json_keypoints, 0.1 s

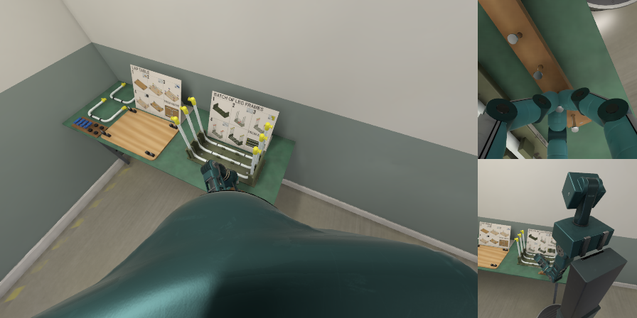R 405 -22 49, 0 0 -100, 10 99 0, 0, tips 0 -6 151, 7 4 152, -7 4 152. Base. Camera 95 -13 899, 48 -10 -87, -20 -98 0
{"arm": {"points": [405.5, -21.8, 169.1, 404.3, -32.2, 49.1, 406.3, -12.3, 49.0], "thumb": [0.0, -5.9, 151.4], "index": [7.2, 4.1, 151.9], "middle": [-7.0, 4.0, 151.5]}, "base": [0.0, 0.0, 0.000]}

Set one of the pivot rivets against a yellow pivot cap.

{"arm": {"points": [405.5, -21.7, 180.0, 404.3, -32.3, 60.1, 406.4, -12.2, 60.0], "thumb": [0.0, 3.9, 145.1], "index": [-8.0, -4.4, 141.6], "middle": [8.0, -4.4, 141.3]}}
